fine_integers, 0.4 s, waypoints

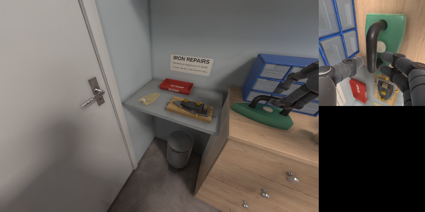R 640 -332 1048, 47 14 -87, -87 22 -44, 34, tips 0 -29 177, 15 28 178, -15 28 178. Base. Camera 135 16 1301, 76 23 -61, 28 -96 -1
64047,-33159,104821,-16929,20424,-2775,3417,0,-2894,17655,1517,2756,17814,-1517,2790,17808,0,0,0

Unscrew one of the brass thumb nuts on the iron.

64366,-27145,106507,-11193,24594,-2148,2145,0,-2784,17668,1517,2656,17827,-1517,2588,17821,-2,-3,-2
